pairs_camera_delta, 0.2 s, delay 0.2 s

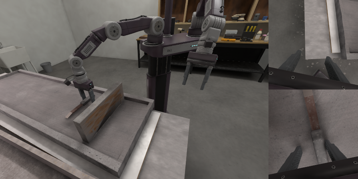R -294 69 778, 6 83 55, -90 -19 39, 66. L 278 -22 569, -20 95 24, -78 -30 55, 70. Camera 540, -7 -83 -56

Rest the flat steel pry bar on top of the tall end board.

R: position x=-4 y=+1 z=-2 rotation rx=-1.4 ry=-0.1 rz=+0.3 grip=-1 | L: position x=+0 y=+0 z=+0 rotation rx=+0.0 ry=+0.0 rz=+0.0
